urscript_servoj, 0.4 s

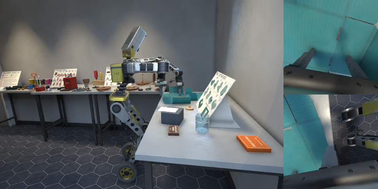R joints 90 26 -102 120 84 -79 9, 322 -51 53, 0 1 -100, -100 8 0, 0. L joints 96 15 -120 74 105 -64 52, 510 80 15, 0 0 -100, 4 100 0, 90. Torso joints 348. Base. Camera 221 -1571 418, -5 97 -23, 100 4 -6
servoj([1.5715, 0.4553, -1.7871, 2.0899, 1.4688, -1.3771, 0.1491]) # right
rq_move(255) # right
servoj([1.6776, 0.2552, -2.1022, 1.2884, 1.8314, -1.1217, 0.9062]) # left
rq_move(47) # left
set_torso([0.348])
set_base([0.000, 0.000, 0.0000])

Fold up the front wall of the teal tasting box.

servoj([1.5692, 0.4332, -1.7906, 2.0879, 1.4685, -1.3859, 0.1344]) # right
servoj([1.6570, 0.2494, -2.1087, 1.2742, 1.8253, -1.1058, 0.9005]) # left
set_base([0.000, 0.000, 0.0003])
